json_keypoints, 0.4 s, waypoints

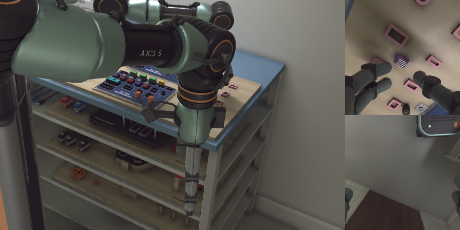R 328 -369 1069, 0 0 -100, 0 100 0, 126, tips 0 -75 146, 12 74 147, -12 74 147. L 451 343 846, 3 10 -99, -100 -3 -3, 27, tips 0 23 145, 12 -22 147, -12 -22 146. Base. Camera 266 -969 1584, 4 83 -55, 100 0 6
{"right": {"points": [328.2, -369.2, 1188.8, 328.0, -442.1, 1068.7, 328.0, -296.0, 1069.0], "thumb": [0.0, -74.9, 145.6], "index": [11.5, 73.6, 146.7], "middle": [-11.5, 73.6, 146.7]}, "left": {"points": [446.9, 330.9, 965.7, 426.9, 342.7, 845.7, 474.1, 344.2, 847.2], "thumb": [0.0, 22.6, 145.2], "index": [11.5, -21.9, 146.6], "middle": [-11.5, -21.6, 146.1]}, "base": [0.0, 0.0, 0.000]}

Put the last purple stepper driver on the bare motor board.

{"right": {"points": [328.4, -369.3, 1188.7, 328.2, -442.2, 1068.6, 328.2, -296.1, 1068.8]}, "left": {"points": [447.2, 326.0, 954.3, 427.4, 341.2, 834.6, 474.0, 347.3, 836.9], "thumb": [0.0, 22.8, 145.1], "index": [11.5, -22.4, 146.5], "middle": [-11.5, -21.2, 146.0]}, "base": [0.0, 0.1, 0.000]}
